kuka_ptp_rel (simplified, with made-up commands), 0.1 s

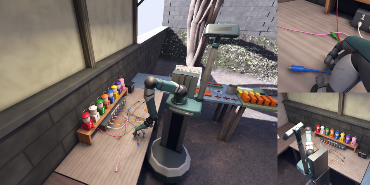R joints 39 59 135 -61 44, 405 -236 788, 47 15 -87, 30 -95 0, 18, tips 17 24 107, 17 70 108, 7 44 74. Torso joints 688. Base. Camera 1144 123 1752, -77 -38 -51, -45 89 2

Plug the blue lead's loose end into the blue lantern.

PTP_REL {A1 -0.66, A2 0.34, A3 -0.79, A4 0.47, A5 0.07}
GRIP(18.2)
SET_index({index_x 0.2, index_y -1.1, index_z 0.1})
